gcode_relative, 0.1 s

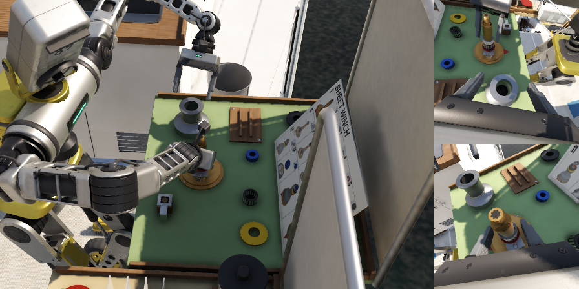R 392 115 82, 4 71 -70, 100 -6 0, 58. L 316 292 140, -4 -71 -71, -100 5 0, 92. Base. Camera 637 -815 1184, -14 66 -74, 97 25 3

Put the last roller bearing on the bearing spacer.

T1 G91 G1 X0.1 Y-3.7 Z5.0
